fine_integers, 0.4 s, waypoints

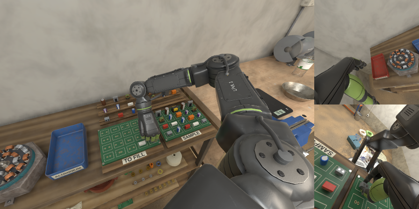R 348 -264 28, 1 2 -100, -94 35 0, 2, tips 16 34 123, 16 56 126, 7 45 64, -10 43 56, -22 41 51. L 462 371 329, 0 0 -100, -100 0 0, 96, tips 15 12 123, 21 -106 124, 4 -106 125, -13 -107 122, -28 -104 102. Base. Head -42 43. Camera 84 -54 549, 54 -48 -69, -66 -75 0
34812,-26426,2761,-17824,25616,146,190,1554,3354,12329,1644,5573,12555,671,4515,6354,-986,4251,5627,-2176,4144,5122,46152,37141,32943,22199,-22194,-1,9600,1502,1200,12308,2111,-10566,12423,399,-10620,12530,-1256,-10690,12154,-2815,-10437,10222,0,0,0,-7248,7556

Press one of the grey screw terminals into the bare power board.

34758,-26376,1484,-17816,25615,142,0,2045,6639,10733,2369,2098,10591,664,4461,6332,-998,4271,5611,-2129,4096,5152,46106,37175,32947,22197,-22192,-20,9600,1500,1196,12309,2112,-10563,12425,399,-10617,12531,-1257,-10692,12154,-2816,-10435,10223,10,2,1,-7244,7555
